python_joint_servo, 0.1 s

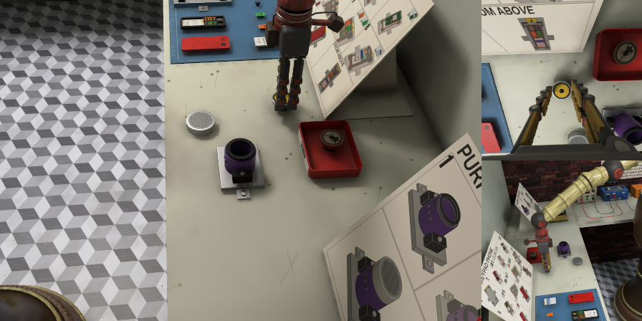R joints -28 63 39 17 0 62 -163, 737 374 41, 0 0 -100, 18 -98 0, 43. Torso joints 385. Camera 685 -404 703, -3 66 -75, 100 7 2
arm.servo_j([-0.485, 1.094, 0.680, 0.289, 0.002, 1.075, -2.841])
arm.gripper.move(0.043)
torso.move(0.385)

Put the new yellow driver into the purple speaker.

arm.servo_j([-0.483, 1.017, 0.716, 0.325, 0.000, 1.080, -2.842])
arm.gripper.move(0.035)
